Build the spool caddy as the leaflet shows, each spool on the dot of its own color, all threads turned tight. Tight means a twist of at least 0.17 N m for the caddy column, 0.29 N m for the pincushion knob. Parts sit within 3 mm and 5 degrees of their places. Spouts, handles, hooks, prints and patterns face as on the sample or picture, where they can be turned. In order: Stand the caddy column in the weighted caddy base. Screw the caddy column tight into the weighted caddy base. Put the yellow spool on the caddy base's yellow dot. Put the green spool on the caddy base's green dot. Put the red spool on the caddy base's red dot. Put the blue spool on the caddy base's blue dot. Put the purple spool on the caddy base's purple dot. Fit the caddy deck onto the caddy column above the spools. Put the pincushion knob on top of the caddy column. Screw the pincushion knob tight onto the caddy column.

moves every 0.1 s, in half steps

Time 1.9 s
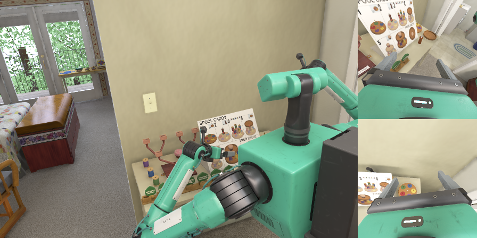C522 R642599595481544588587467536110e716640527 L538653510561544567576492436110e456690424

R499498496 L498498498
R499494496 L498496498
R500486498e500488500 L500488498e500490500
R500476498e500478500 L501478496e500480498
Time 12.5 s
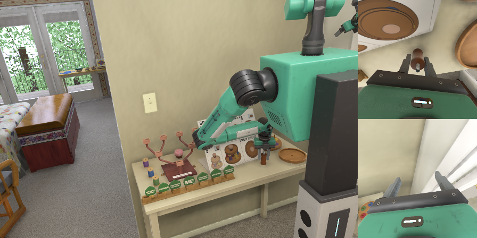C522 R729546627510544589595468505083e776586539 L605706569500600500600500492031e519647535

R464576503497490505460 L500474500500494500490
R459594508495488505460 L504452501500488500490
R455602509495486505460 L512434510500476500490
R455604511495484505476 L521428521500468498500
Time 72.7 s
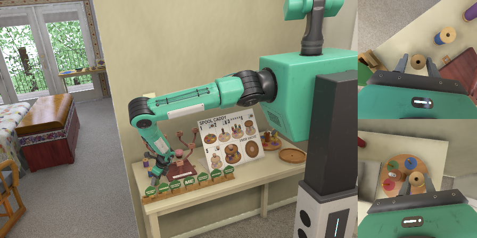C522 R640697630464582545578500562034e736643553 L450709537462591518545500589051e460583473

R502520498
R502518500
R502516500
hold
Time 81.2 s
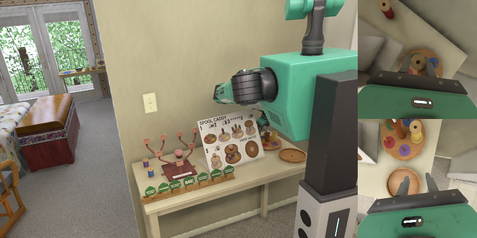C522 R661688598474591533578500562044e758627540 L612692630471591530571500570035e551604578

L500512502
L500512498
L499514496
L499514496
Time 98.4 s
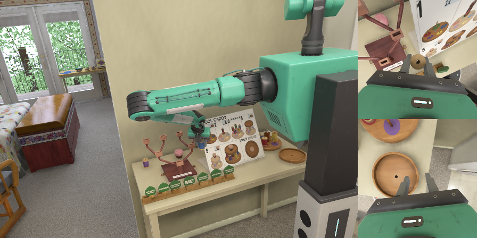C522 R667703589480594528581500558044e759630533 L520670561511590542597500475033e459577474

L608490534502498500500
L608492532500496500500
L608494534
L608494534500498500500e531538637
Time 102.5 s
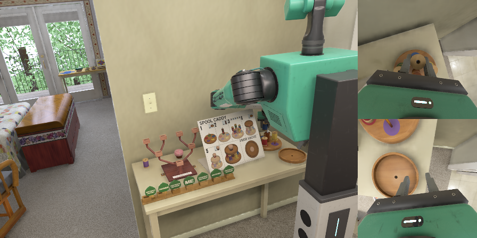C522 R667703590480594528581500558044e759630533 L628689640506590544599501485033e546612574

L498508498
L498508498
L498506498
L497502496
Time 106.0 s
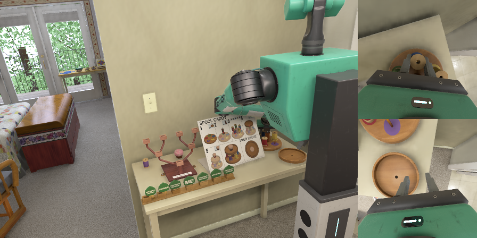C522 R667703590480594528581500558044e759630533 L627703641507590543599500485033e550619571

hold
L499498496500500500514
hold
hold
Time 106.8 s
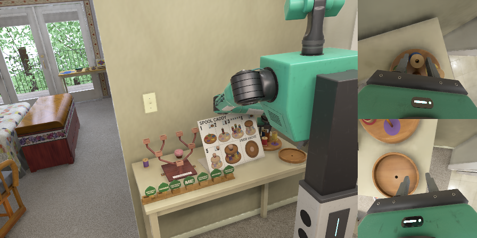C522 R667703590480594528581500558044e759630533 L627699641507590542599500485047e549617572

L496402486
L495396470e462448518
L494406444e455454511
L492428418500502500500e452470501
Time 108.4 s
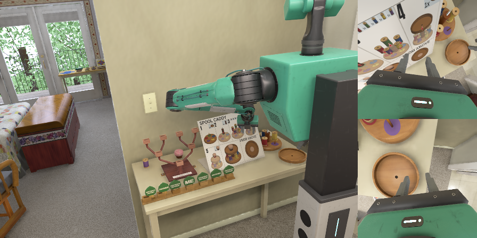C522 R667703590480594528581500558044e759630533 L584669583515589544595499469047e489599549

L394498454500508500500e407464397
L394498455500508500500e414462388
L395498459502508500500e421456381
L395500459502506500500e433454377
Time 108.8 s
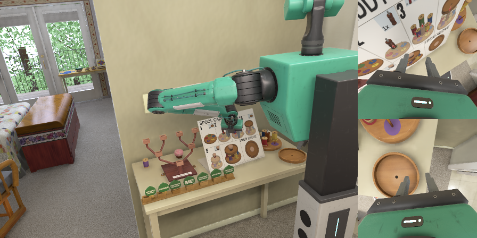C522 R667703589480594528581500558044e759630533 L561668575518588544593499463047e470591525

L395500461502506500500e442452371
R500498498 L395502461500508500500e453454368
L393502464500508500500e468456369
L417502472502506500500
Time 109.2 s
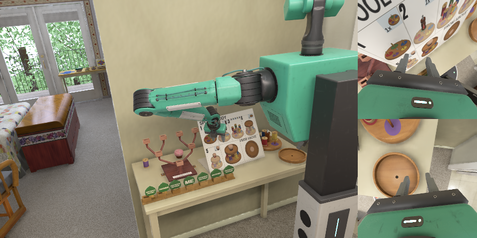C522 R666703589480594528581500558044e759630533 L539669567521588543591499458047e460581497

L459500484
hold
hold
hold
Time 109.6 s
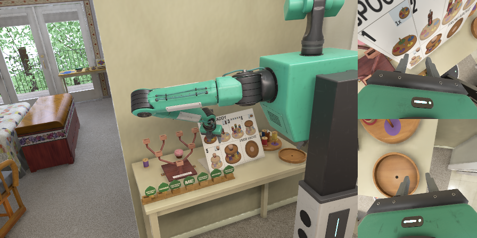C522 R667703590480594528581500558044e759630533 L536669566521587544591499458047e459580490

hold
hold
L502500498
hold
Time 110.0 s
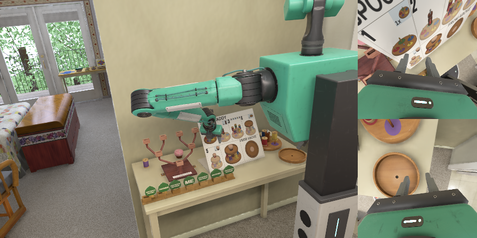C522 R666703589480594528581500558044e759630533 L536669566521587544591499458047e459580490

hold
hold
hold
L457500484500502500500
L413504471500506500500
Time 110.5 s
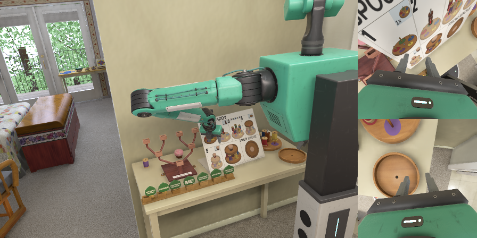C522 R667703590480594528581500558044e759630533 L533669565521588543590499457047e459579487

L389504464502508500500
L391506464502508500500
L392506468502508500500
L393508472502508500500
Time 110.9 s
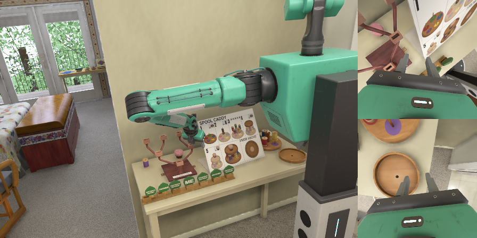C522 R666702589480594528581500558044e759630533 L510671558524587543588499452047e461574464

L393510472502508500500
L393510472502508500500e513494452
L393510472502508500500e511498464
L393512472502508500500e510502474
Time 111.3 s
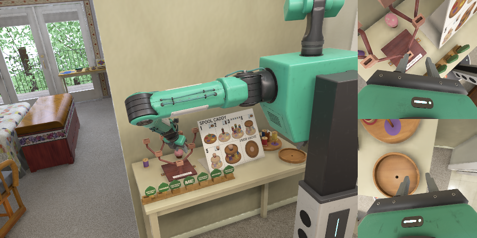C522 R666703589480594528581500558044e759631533 L487673552527586542585499447047e463573453

Re500500500 L393514476500508502500e504504487
L392514480500508502500e502506502
L392516484502508500500
L391518486502508500500
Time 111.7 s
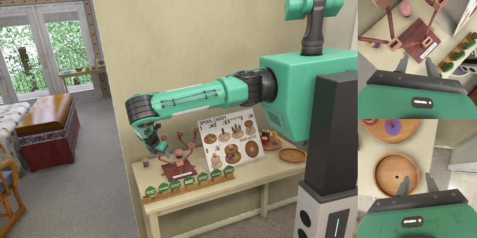C522 R666702589480594528581500558044e759630533 L466676548529586542582499443047e464574452

L392520492500506502500
L391520502500504502500
L395522514
L399526528
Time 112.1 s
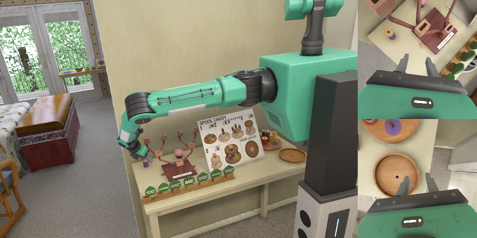C522 R666703589480594528581500558044e759631533 L440681548531585541580500440047e460575465

L413530550
L430534571e495542628
L453538588e507554626
L476542595
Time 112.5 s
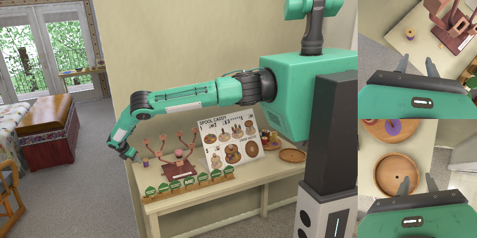C522 R666703589480594528581500558044e759630533 L425688560531585541580500440047e460582490

L503542589
L524542575
L530532548
L528520526
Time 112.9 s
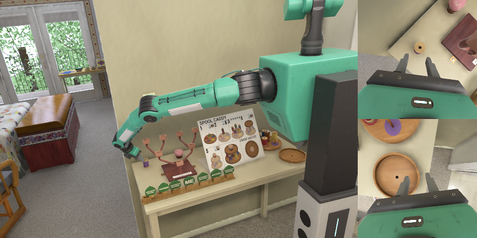C522 R666703590480594528581500558044e759630533 L426697577531586541580500440047e464592507

L520508509
L515504504
hold
hold
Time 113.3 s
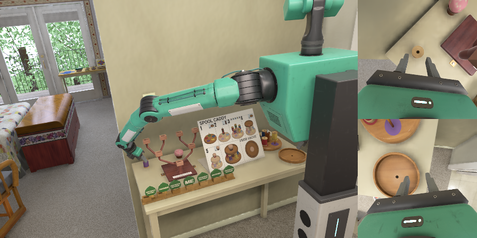C522 R666703589480594528581500558044e759630533 L429699580531586541580500440047e464593507

L502498500
hold
L504498499
L509510507
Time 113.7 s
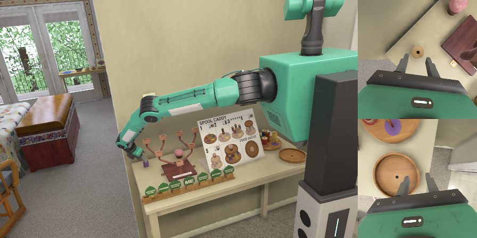C522 R666703589480594528581500558044e759630533 L429699580531586541580500440047e464593507

L515522516
L517530520
L513528516
L512522510
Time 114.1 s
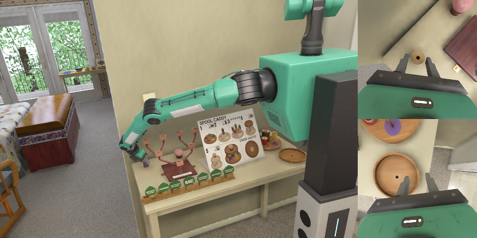C522 R666703590480594528581500558044e759630533 L432705584531586541580500440047e467598512

L509514507
L505508503
L505504503
hold
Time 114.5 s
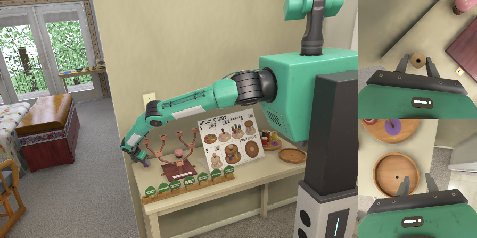C522 R666703589480594528581500558044e759630533 L433708585531586541580500440047e468601514

hold
hold
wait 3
L504496499
hold
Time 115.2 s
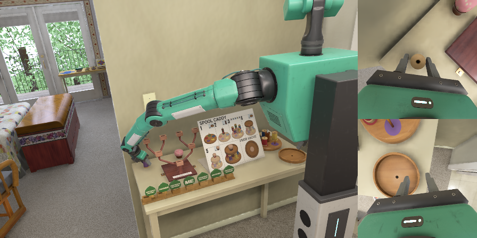C522 R666703589480594528581500558044e759630533 L433708585531586541580500440047e468601514

hold
hold
L502496498500500500460
L502496498500500500460
L502496500500500500463
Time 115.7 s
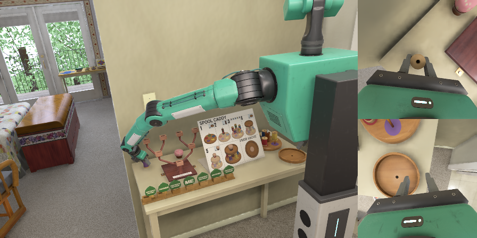C522 R666703589480594528581500558044e759630533 L433708585531586541580500440035e468601514

L502498500
L499484494
L492460487
L472438474
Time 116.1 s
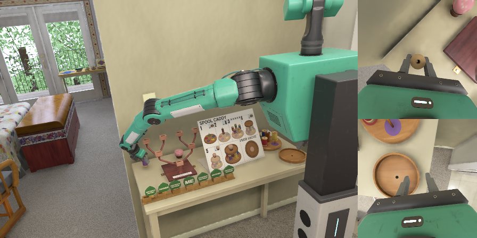C522 R666703590480594528581500558044e759630533 L431703584531586541580500440035e466597512

L449432457
L446436435e481462458
L463444417e477452439
L493452404500498500500
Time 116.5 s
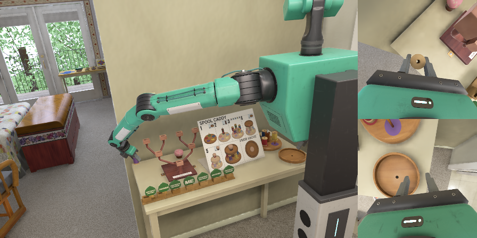C522 R666703589480594528581500558044e759630533 L422691570531586541580500440035e462588501

L521456400
L548458406
L571460418
L588464440500500498500
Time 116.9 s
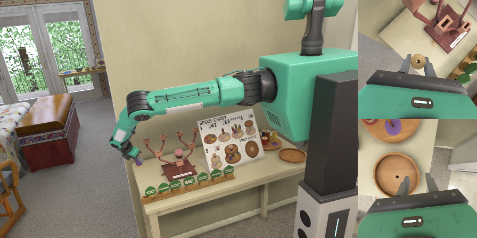C522 R666702589480594528581500558044e759630533 L433683551530586542581500441035e459577475

L601468460500498498500
L610472477
L614476491
L615478501
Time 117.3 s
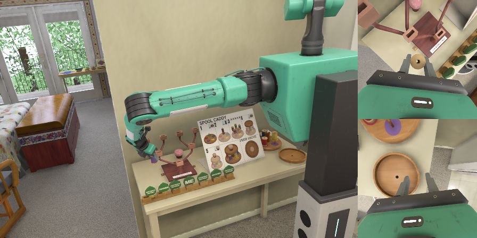C522 R666703589480594528581500558044e759631533 L455678547530586542582500442035e462573456

L614482507502498500500
L615482511
L614484515500498498500
L614484519
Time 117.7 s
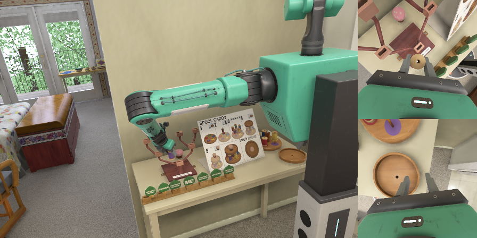C522 R666703589480594528581500558044e759631533 L479675550529586542582500443035e464571453

L614486521
L612488521
L611488522500498500500
L613488523
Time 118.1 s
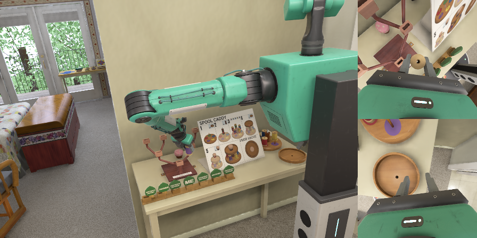C522 R666703589480594528581500558044e759631533 L503673555529586542583500444035e462572458

L611490524
L611492526502498498500
L611494527
L611494527500498500500e492532596
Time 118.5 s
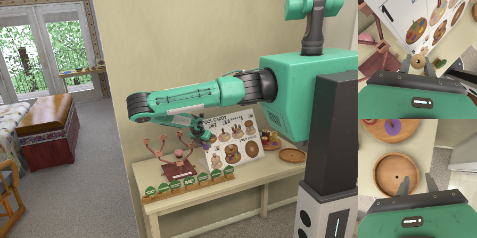C522 R666703589480594528581500558044e759631533 L526672561529585543583500445035e459578472

L609494528
L585494524500498500500
L544498509
hold
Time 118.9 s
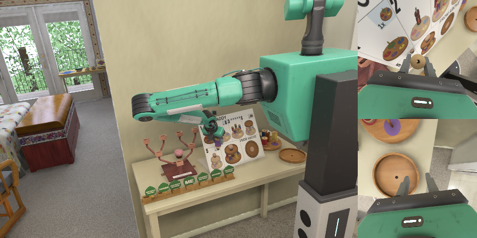C522 R667703590480594528581500558044e759630533 L541671565528586543584500445035e460584489

hold
hold
hold
L500500500
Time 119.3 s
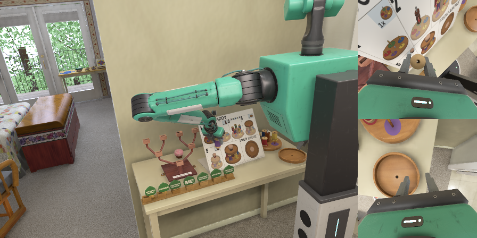C522 R666703589480594528581500558044e759630533 L540671565529586543584500445035e460584489

L500502500
hold
L500500498
hold
hold
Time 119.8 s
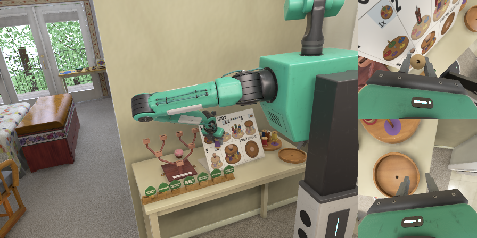C522 R666703589480594528581500558044e759630533 L540671565529586543584500445035e460584489

L546498511
L591498525500498500500e519544600
L612498533e531556623
L610498534e541556619
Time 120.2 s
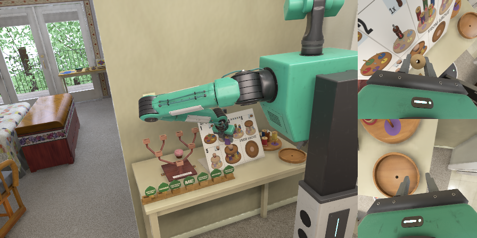C522 R667703590480594528581500558044e759630533 L558672571528586543584499446035e463591505

L610498532e552558617
L608498530500498500500e562556616
L608500532e572554612
L608502534502498500500e581550605
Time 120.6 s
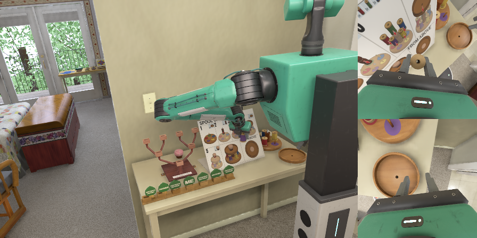C522 R667703589480594528581500558044e759631533 L581672578527586543585500447035e476603530

L607502536e588544598
L607500536
L605502537500498500500
L605502539e598532574
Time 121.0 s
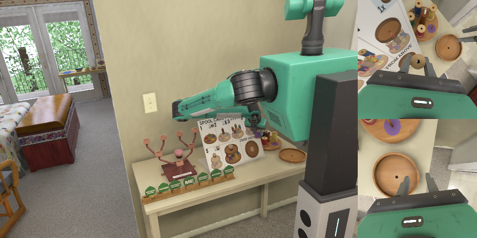C522 R667703590480594528581500558044e759630533 L604673587527586544586500448035e495613549

L603502541e600522570
L602500545e600516562
L601502549e599514552
L595504554e596510544
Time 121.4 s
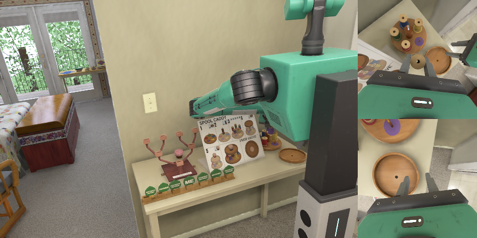C522 R667703590480594528581500558044e759630533 L626674597526586544586500448035e517617562

L577510567e582504536
L558518578e569500528
L535538573
L519556556
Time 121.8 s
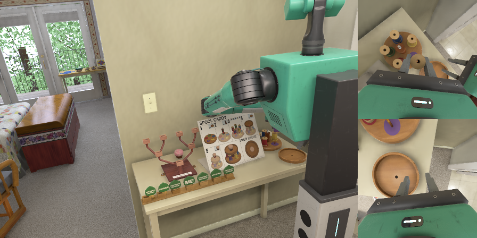C522 R667703590480594528581500558044e759630533 L637680612526586544586500448035e532618568

L505554530
L498540510
L496524501
L496514499
